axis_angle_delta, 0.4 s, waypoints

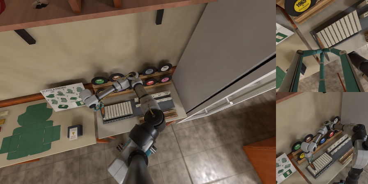R 506 -55 244, -2 -3 -100, -100 9 2, 0, tips 0 -4 198, 6 4 199, -4 3 199. Base. Head -49 64. Camera 17 -53 1271, 28 -32 -90, -75 -66 0

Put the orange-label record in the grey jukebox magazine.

position: 0.0 0.0 -0.4; rotation: 0.41 -0.35 -0.84 0.1; gripper: 2.5; thumb: 0.0 1.8 -0.7; index: -2.4 -1.6 -1.2; middle: 2.2 -1.3 -1.2
base: 0.0 0.0 0.0
head: 0.1 0.0
